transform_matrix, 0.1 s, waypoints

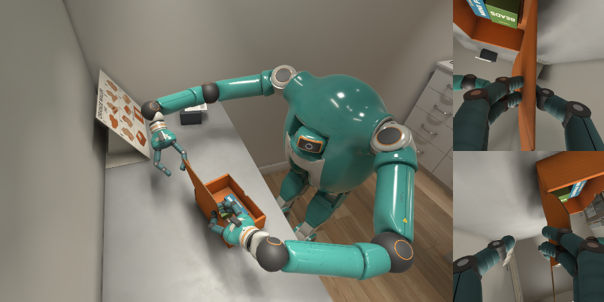R 595 -171 163, 5 83 -55, -96 19 19, 35, tips 0 -27 145, 12 26 146, -12 24 146. L 571 64 170, 6 -92 -39, 98 13 -17, 3, tips 0 7 143, 12 -12 146, -12 -14 144. Base. Camera 803 448 831, -42 -61 -68, -83 56 2
right matrix: -0.260 -0.964 0.055 0.595 -0.523 0.188 0.831 -0.171 -0.812 0.187 -0.553 0.163; gripper: 0.035; thumb: 0.000 -0.027 0.145; index: 0.012 0.026 0.146; middle: -0.012 0.024 0.146
left matrix: -0.207 0.977 0.057 0.571 0.367 0.131 -0.921 0.064 -0.907 -0.169 -0.385 0.170; gripper: 0.003; thumb: 0.000 0.007 0.143; index: 0.012 -0.012 0.146; middle: -0.012 -0.014 0.144
base: 0.000 0.000 0.000

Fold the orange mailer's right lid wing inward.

right matrix: -0.265 -0.963 0.048 0.560 -0.534 0.188 0.824 -0.142 -0.803 0.193 -0.564 0.169; gripper: 0.036; thumb: 0.000 -0.028 0.145; index: 0.012 0.025 0.147; middle: -0.012 0.027 0.147
left matrix: -0.212 0.975 0.059 0.570 0.379 0.138 -0.915 0.064 -0.901 -0.172 -0.399 0.156; gripper: 0.000; thumb: 0.000 -0.014 0.131; index: 0.012 0.009 0.137; middle: -0.012 0.000 0.139
